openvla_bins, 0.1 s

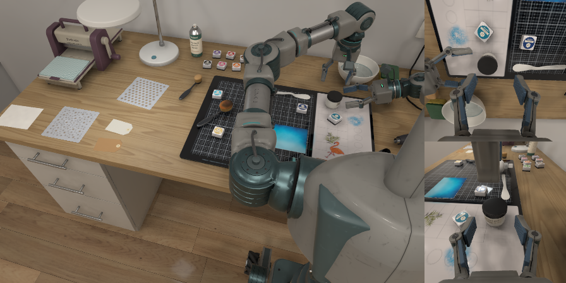R 481 -158 1075, -91 12 40, 17 -77 62, 69. L 419 -212 1024, 2 64 77, -96 -20 18, 68. Base. Camera 788, -2 -64 -77

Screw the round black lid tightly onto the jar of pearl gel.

136 124 121 128 129 128 184 126 124 124 128 128 128 180 128 128 128
